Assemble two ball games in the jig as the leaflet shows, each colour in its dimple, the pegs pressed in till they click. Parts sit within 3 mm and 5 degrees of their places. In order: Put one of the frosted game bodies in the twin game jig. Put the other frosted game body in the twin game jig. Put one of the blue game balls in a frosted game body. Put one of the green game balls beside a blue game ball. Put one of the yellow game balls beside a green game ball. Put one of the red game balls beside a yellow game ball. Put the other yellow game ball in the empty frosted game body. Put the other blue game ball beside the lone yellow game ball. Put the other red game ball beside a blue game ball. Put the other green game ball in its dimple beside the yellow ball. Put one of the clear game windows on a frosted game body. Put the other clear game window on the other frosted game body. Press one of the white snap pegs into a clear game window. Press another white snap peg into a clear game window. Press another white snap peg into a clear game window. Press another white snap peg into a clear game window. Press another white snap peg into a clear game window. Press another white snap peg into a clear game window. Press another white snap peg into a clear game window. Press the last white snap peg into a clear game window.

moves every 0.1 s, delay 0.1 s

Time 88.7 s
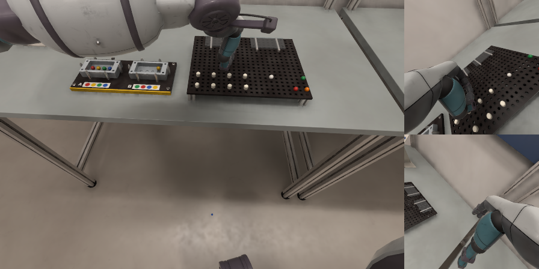C557 R630516384500600500471500596119t521486652i530630654m506630655e668527271 L518584364502600505472506404000t524451633i528434635m509446585e397530303 E483557

B452500500
B443500500
B437500500
Lt500498499 B435500500
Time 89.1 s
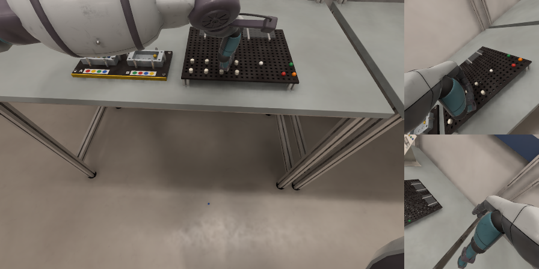C557 R630516384500600500471500596119t521486652i530630654m506630655e669527269 L518584364502600506472506404000t524451633i528434635m509446585e398530300 E483557

B435500500
B439500500
B446500500
B456500500
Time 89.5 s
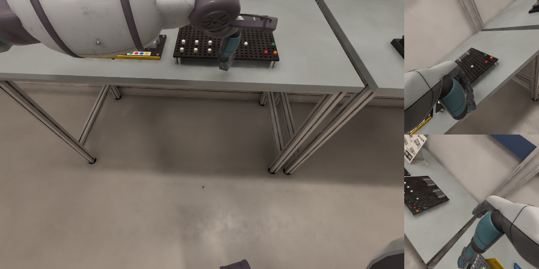C557 R630516384500600501471499596119t521486652i530630654m506630655e668527273 L518583364502600506472506404000t524451633i528434635m509446585e396530304 E483557

B468500500
B482500500
hold
hold
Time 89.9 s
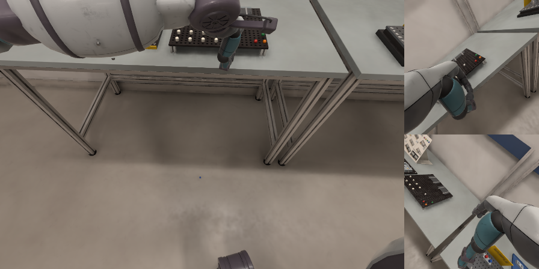C556 R630516384500600501471499596119t521486652i530630654m506630655e668527273 L517583364502600506472507404000t524451633i528434635m509446585e396530305 E483557

hold
hold
hold
hold
